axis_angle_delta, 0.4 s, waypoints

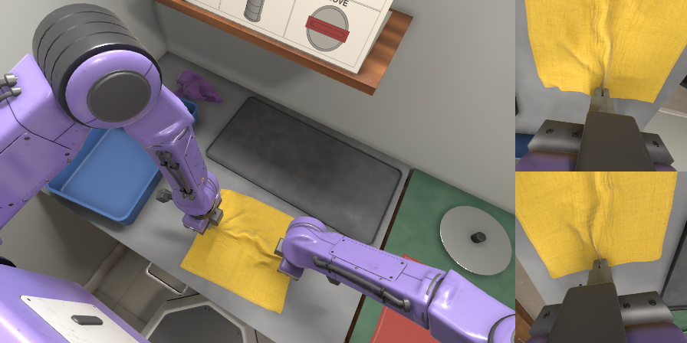R 393 -98 34, 0 0 -100, 99 14 0, 2. L 360 132 35, 0 1 -100, -99 -15 0, 2. Base. Camera 219 -79 798, 40 22 -89, 55 -84 4

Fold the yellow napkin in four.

right position: -0.9 -0.2 3.9; gripper: 0.0
left position: -0.9 0.1 3.9; rotation: 0.13 0.85 -0.51 0.2; gripper: 0.0
base: 0.0 0.0 0.0
